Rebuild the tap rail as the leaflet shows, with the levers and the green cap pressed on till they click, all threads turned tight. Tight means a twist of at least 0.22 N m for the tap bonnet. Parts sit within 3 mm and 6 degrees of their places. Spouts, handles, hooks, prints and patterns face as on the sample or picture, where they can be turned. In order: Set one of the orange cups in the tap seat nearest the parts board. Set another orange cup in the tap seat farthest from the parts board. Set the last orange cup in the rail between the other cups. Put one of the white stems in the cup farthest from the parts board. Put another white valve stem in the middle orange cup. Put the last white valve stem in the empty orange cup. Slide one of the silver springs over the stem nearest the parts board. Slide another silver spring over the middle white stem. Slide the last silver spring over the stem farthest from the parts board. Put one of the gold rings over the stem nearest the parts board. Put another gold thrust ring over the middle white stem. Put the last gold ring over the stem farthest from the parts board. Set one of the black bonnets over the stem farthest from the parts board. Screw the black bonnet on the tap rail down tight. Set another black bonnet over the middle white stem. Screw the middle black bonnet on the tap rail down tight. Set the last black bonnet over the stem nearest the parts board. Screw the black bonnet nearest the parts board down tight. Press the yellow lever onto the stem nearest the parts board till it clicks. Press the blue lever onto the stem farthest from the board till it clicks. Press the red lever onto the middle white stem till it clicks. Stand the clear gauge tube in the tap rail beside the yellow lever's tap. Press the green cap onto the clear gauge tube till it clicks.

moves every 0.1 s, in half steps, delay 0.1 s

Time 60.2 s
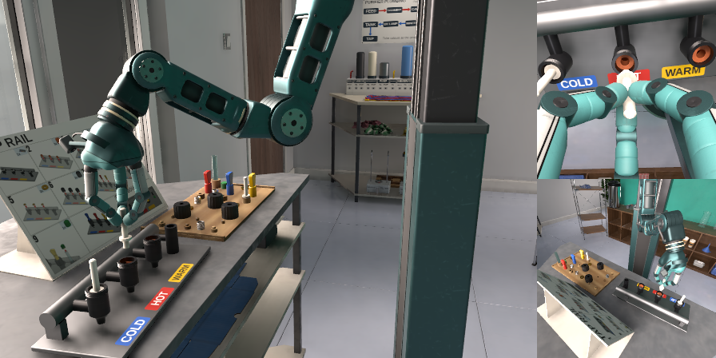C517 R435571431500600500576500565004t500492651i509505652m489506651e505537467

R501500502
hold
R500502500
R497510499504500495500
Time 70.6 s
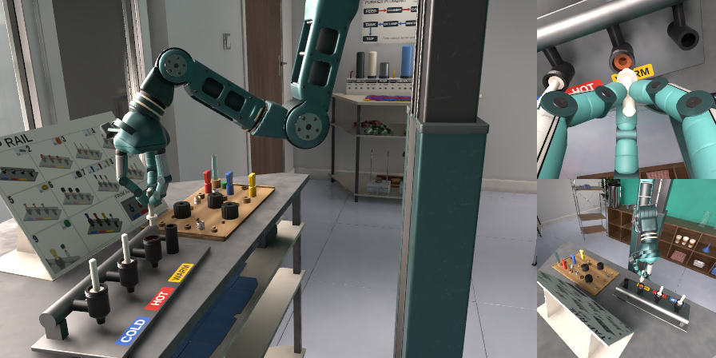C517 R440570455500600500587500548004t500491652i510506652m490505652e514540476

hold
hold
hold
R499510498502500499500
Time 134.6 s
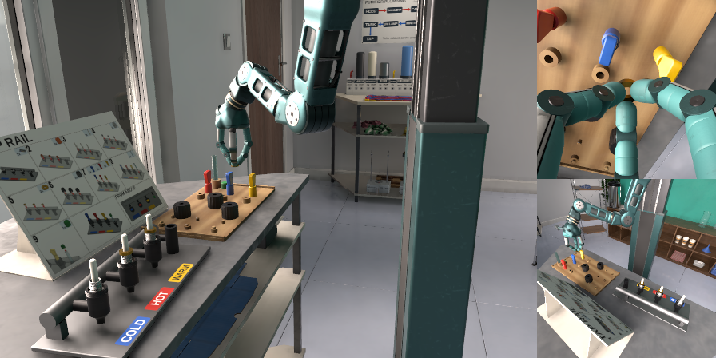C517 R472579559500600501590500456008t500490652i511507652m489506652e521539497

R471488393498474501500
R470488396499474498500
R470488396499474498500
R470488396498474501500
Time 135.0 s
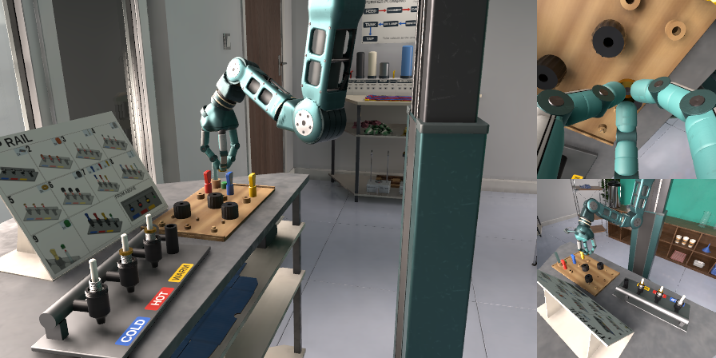C517 R465577536501600501597500475008t500490652i511507652m489506652e525541486

R472488395498474501500
R472488395498474501500
R470488396498474501500
R470488396498474501500
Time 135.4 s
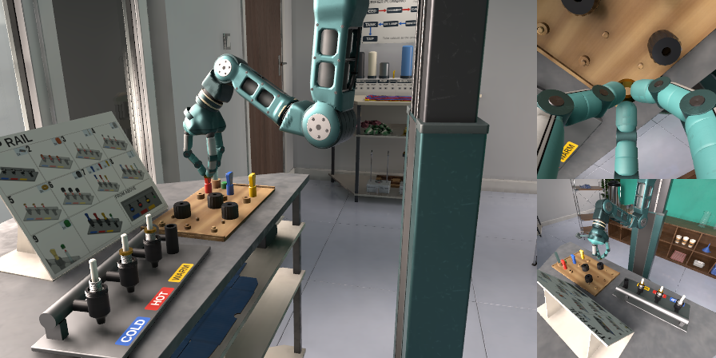C517 R459574513500600501600500495008t500490652i511507652m489506652e529542481

R470488396497476499500
R470488396497476499500
R470488396498474501500
R470488396498474501500
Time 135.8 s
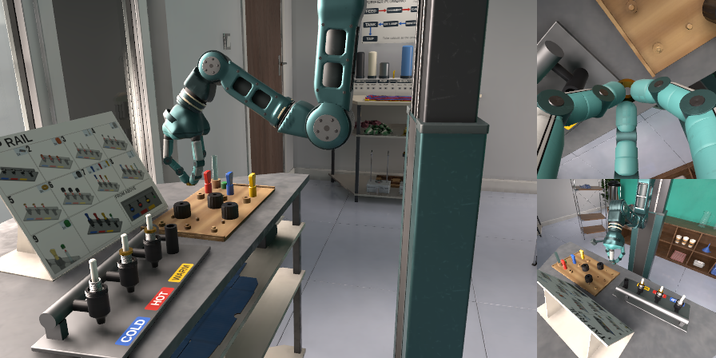C517 R452571490500600501599499514008t500490652i511507652m489506652e528542480

R470486396498474501500
R470486396498474501500
R470488396497476499500
R470488396497476499500
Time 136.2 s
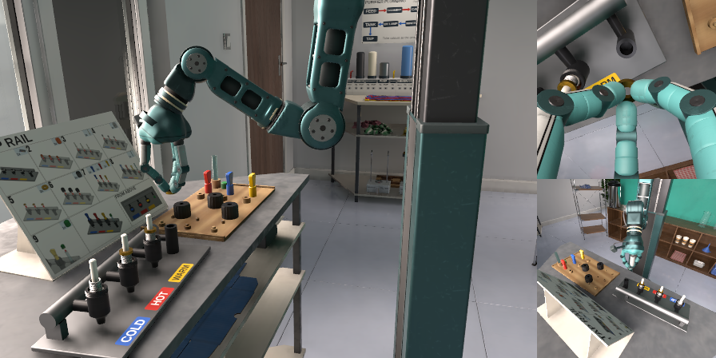C517 R446568467500600501594499533008t500490652i511507652m489506652e521541478

R470486396498474501500
R470486396498474501500
R472486395498474501500
R472488395498474501500
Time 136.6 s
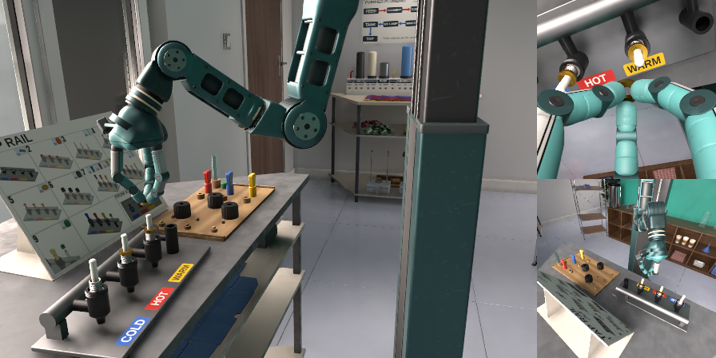C517 R440565444500600501586499551008t500490652i511507652m489506652e510539472

R470488396498474501500
R471486398497476499500
R473486401497476499500
R474490412498478501500
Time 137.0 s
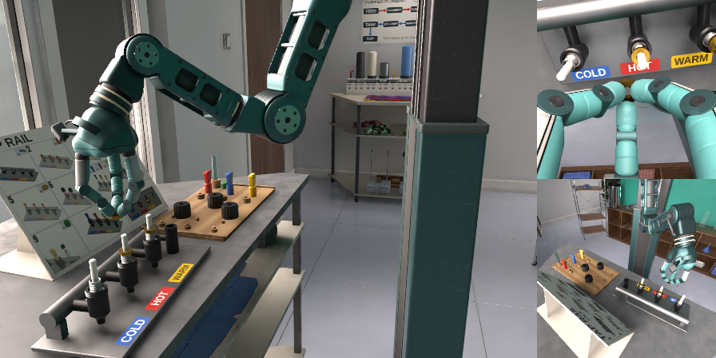C517 R433563421501600500575499566008t500490652i511507652m489506652e499533461

R479494425498482501500
R485504447498486501500
R491516471500490500500
R495518487500494500500
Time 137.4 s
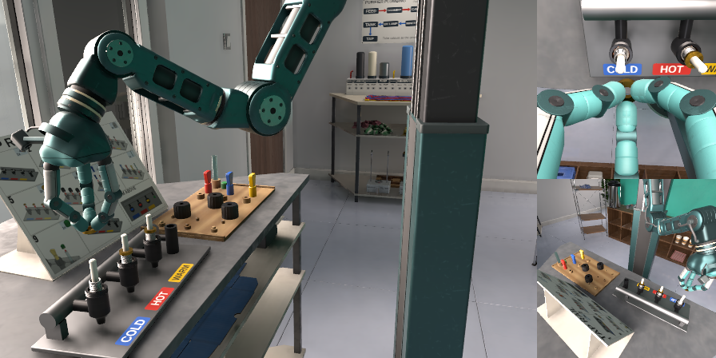C517 R430564409501600501567499574008t500490652i511507652m489506652e494529455

hold
hold
R501500502498500501500
hold
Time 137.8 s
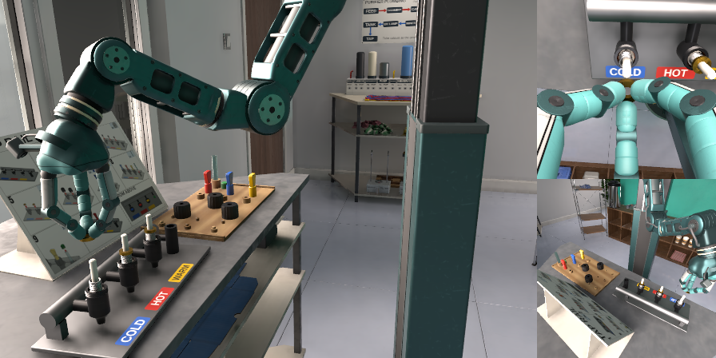C517 R429565408500600500566500575008t500490652i511507652m489506652e494529455

hold
R502512499
R504526498
R504532498
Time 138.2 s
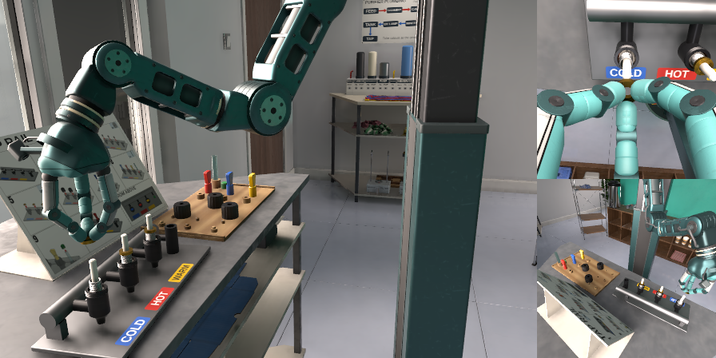C517 R430568408500600500566500575008t500490652i511507652m489506652e494530455

R502532499
R500524500
R500514500
R500510500
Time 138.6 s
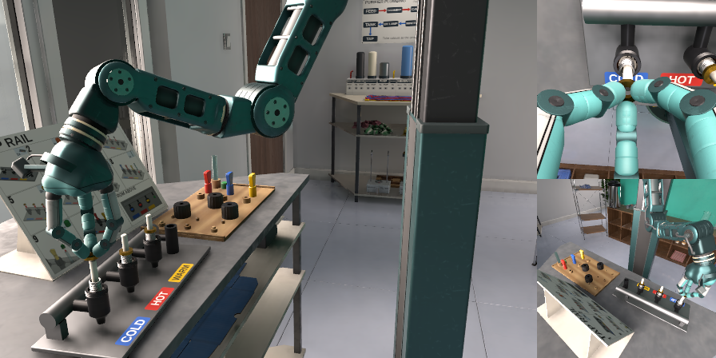C517 R430573408500600500566500575008t500490652i511507652m489506652e496530456

R500510500
R500506500
hold
hold
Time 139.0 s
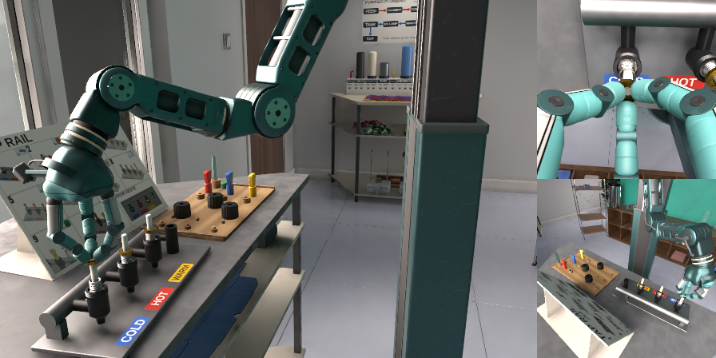C517 R430574408500600500566500575008t500490652i511507652m489506652e496531456

R500510500
R500520500
R500526500
R500526500
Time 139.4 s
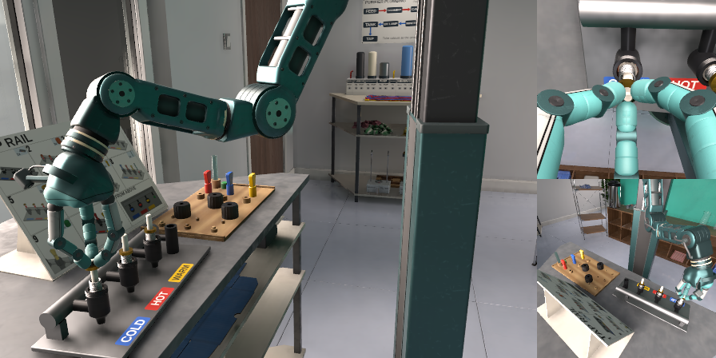C517 R430578408500600500566500575008t500490651i511507652m489506652e496531456

R500524500
R500518500t500508496
Rt500503497i493496495m507496495
Rt500493500i502501499m497502499
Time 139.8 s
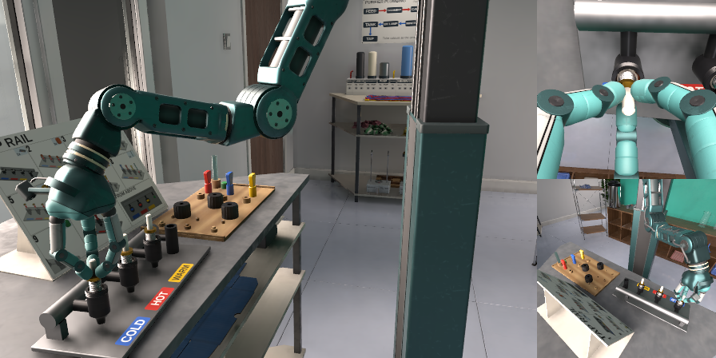C517 R430581408500600500566500575008t500490651i511507652m489506652e497531457

Rt500487501i509505500m491505501
Rt500486502i510506501m489506502
R500500500m491505502
Rt500497501
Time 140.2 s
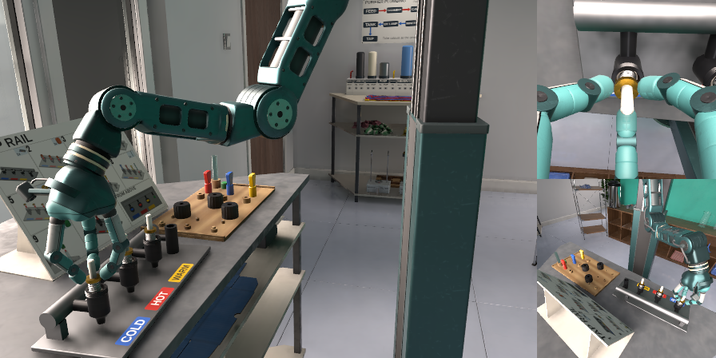C517 R430582408500600500566500575030t500476653i520511652m480511652e497531457

hold
R500496500t500498500i502501500m498501500
R500478500t500492500i507504500m493504500
R499452503t500489500i509505500m491505500
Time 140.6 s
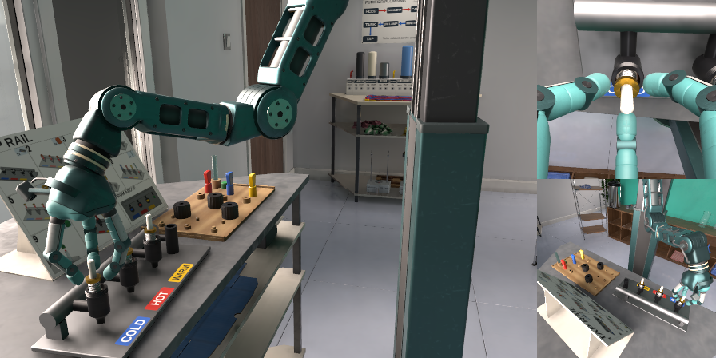C517 R430580408500600500566500575037t500473653i523513652m477513653e497531457

R500426513500496500500
R502414530500492500500
R507436560500490500500
R509468590502490499500
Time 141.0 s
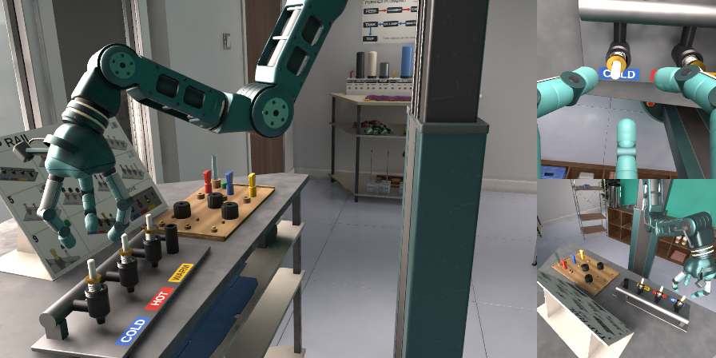C517 R431564415499600499562501578054t500464653i530517652m470517653e495531459

R510498605502490499500
R510514608500488500500
R510524605501488497500
R509526604501490497500
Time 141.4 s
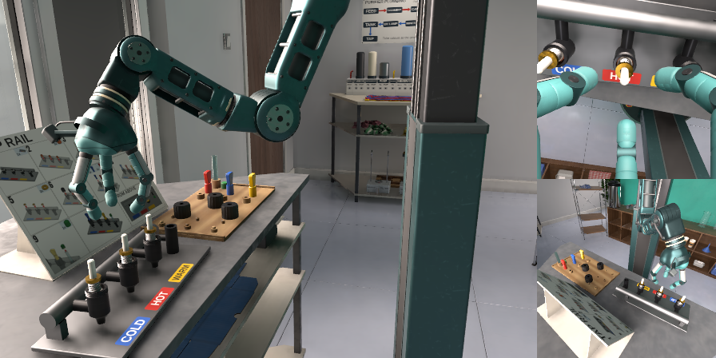C517 R433566438500600500556500583054t500464653i530518652m470518653e500535470

R510526605500490500500
R510526605500490500500
R510524605502490499500
R510524605502490499500
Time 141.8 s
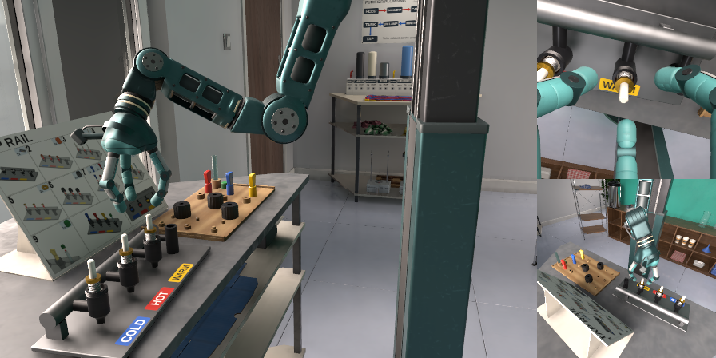C517 R435571461500600499549501587054t500464653i530518652m470518653e505538479

R510526605502490499500
R510526605502490499500
R510526605502490499500
R510524605500490500500
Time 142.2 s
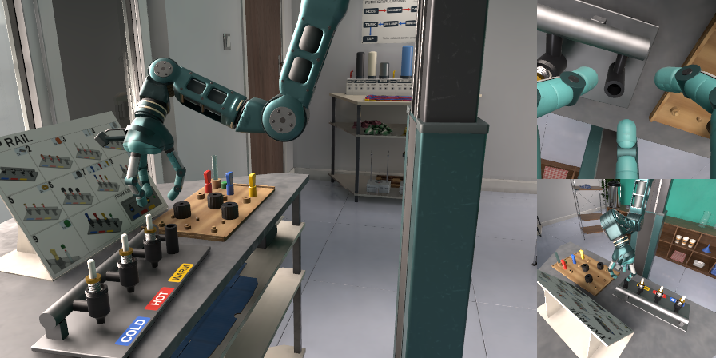C517 R438577485500600500542500591054t500464653i530518652m470518653e506538486

R509524604500490500500
R509524604503488501500
R509524606503488501500
R509524606502490499500
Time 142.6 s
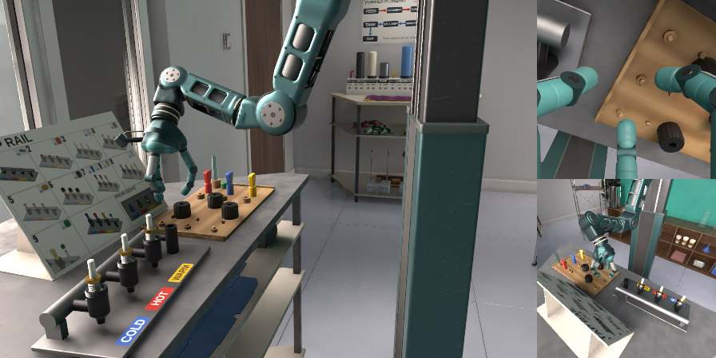C517 R440583508500600499534501594054t500464653i530518652m470518653e504536494

R509524604502490499500
R510526596502490499500
R507530569502492499500
R504532538
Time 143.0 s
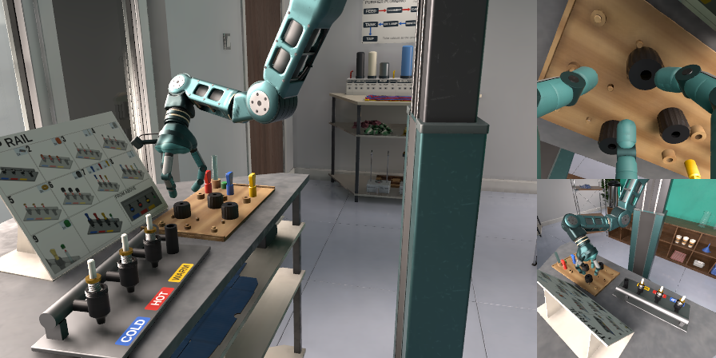C517 R442589528500600499528500596054t500464653i530518652m470518653e499531505

R501520515501498502500
hold
R499500498
hold
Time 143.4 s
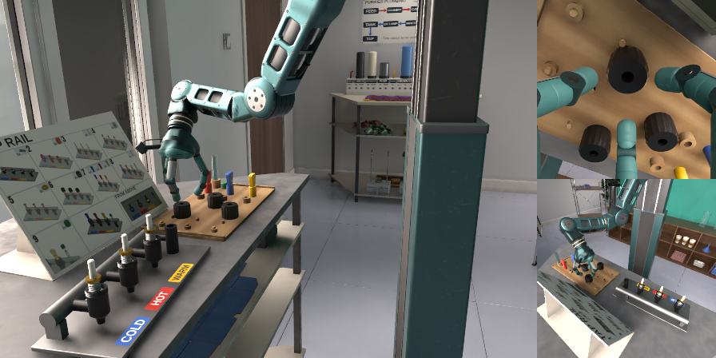C517 R442591530500600500527500596054t500464653i530518652m470518653e499531506

R500502500
hold
R500500500e498488501
R500498500e498484501
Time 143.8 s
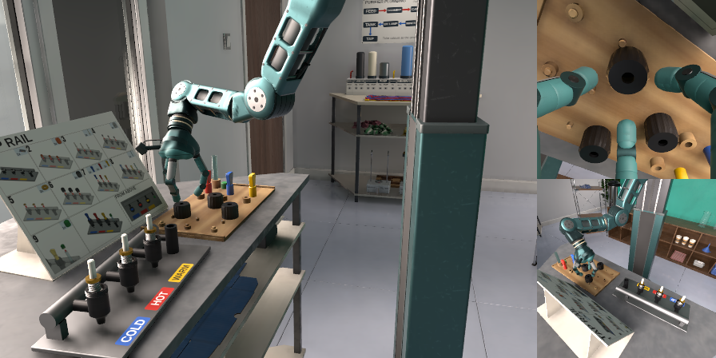C517 R442591530500600500527500596054t500464653i530518652m470518653e499530506

hold
hold
hold
hold
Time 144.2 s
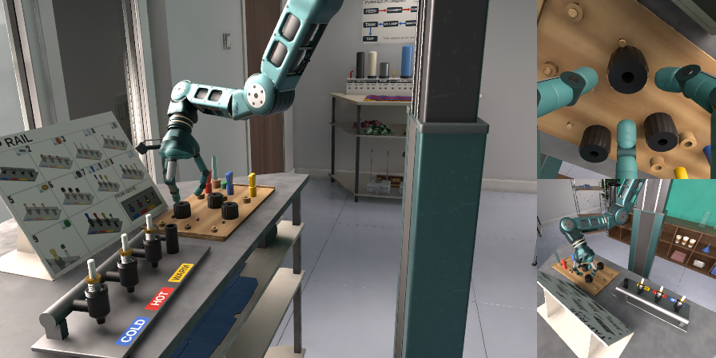C517 R442591530500600500527500596054t500464653i530518652m470518653e498529506

R495510498
R490522498
R493532499
R498538501
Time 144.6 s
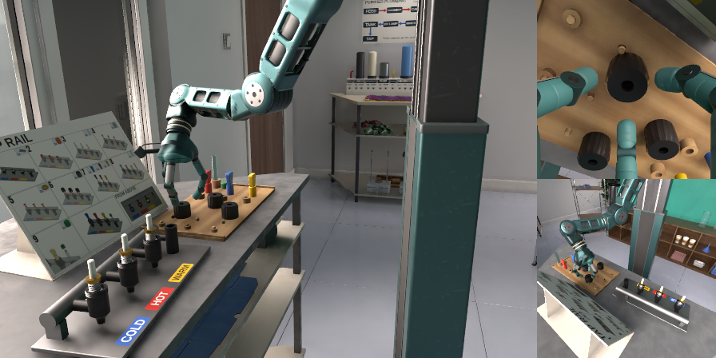C517 R441596530500600500527500596054t500464653i530518652m470518653e497528507

R500532500
R500522500
R500512500
hold
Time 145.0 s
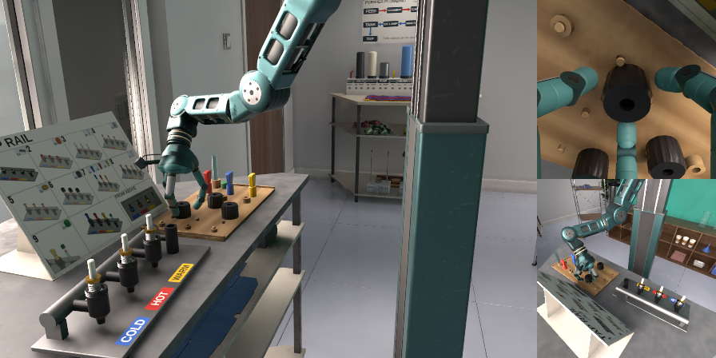C517 R441601530500600500527500596054t500464653i530518652m470518653e496527507

hold
Rt500504500i498499500m503498500
Rt500507500i496498500m505497500
hold
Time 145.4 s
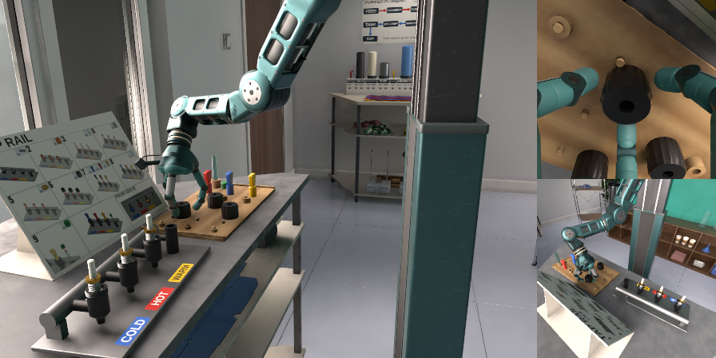C517 R441601530500600500527500596049t500468653i529517652m472516653e496527507

Rt500506500i496498500m505497500
Rt500506500i496498500m505497500
Rt500506500i496498500m505497500
Rt500502499i496497500m501499499
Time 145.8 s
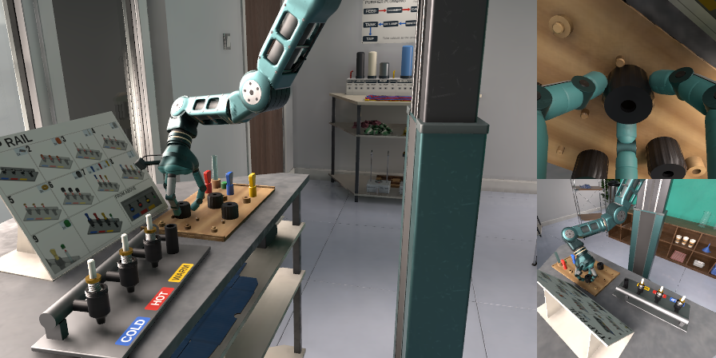C517 R441601530500600500527500596039t500474653i526515653m476514653e496527507

Rt500509496i490494496m511494495
Rt500517492i480489490m521488489
Rt500520491i477487487m525486487
R500496500t500516493i481489491m520489490
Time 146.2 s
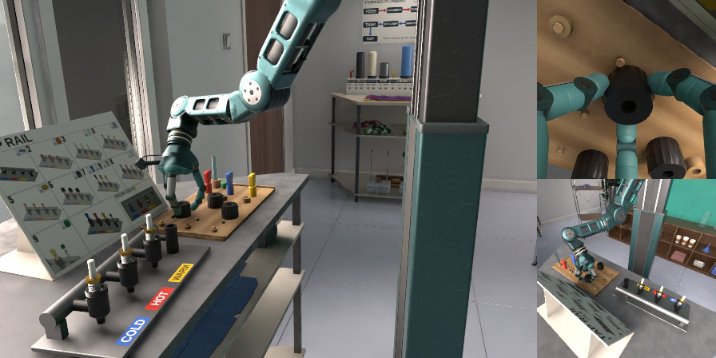C517 R441601530500600500527500596036t500475652i524514652m477513652e496527507

R499476498500498500500
R494458494500496500500i482490492
R476452467500492500500
R458454438500486500500
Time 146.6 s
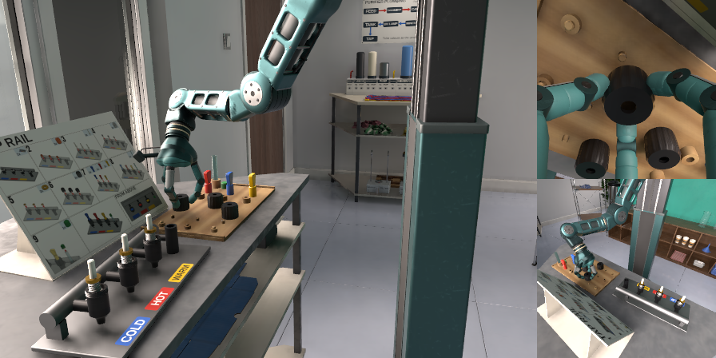C517 R439594527499600500524500597036t500475652i524514652m477513652e496528505

R449460421499482498500
R447466413499482498500
R451470408500482500500
R458470407500482500500
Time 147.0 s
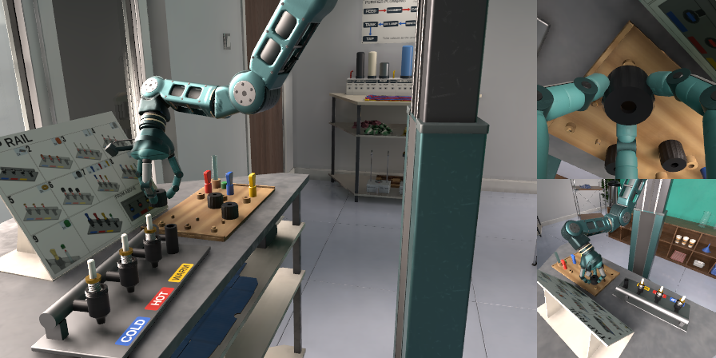C517 R428586508500600500510500599036t500475652i524514652m477513652e489526498

R463470404500482500500
R467470404498482501500
R473470401498482501500
R477470401500482500500
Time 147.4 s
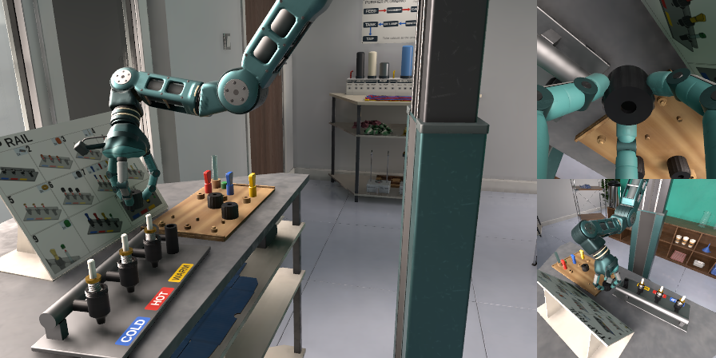C517 R420579487500600500496500600036t500475652i524514652m477513652e484525490

R483472398500482500500
R487470398498482501500
R493470397498482501500
R499472399498482501500
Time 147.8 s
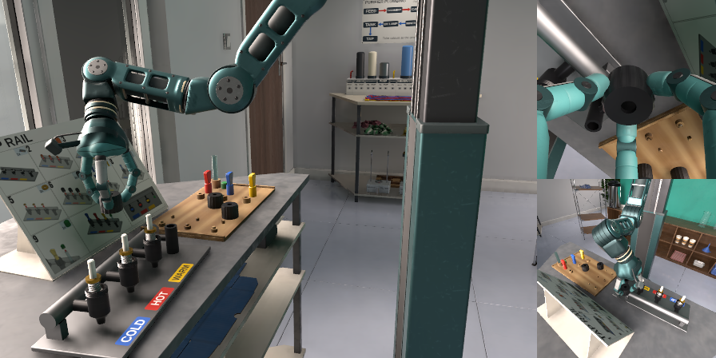C517 R417573464500600501483499598036t500475652i524514652m477513652e480522480

R502472397498480501500
R507472397499480498500
R514472398499482498500
R518472398498482501500
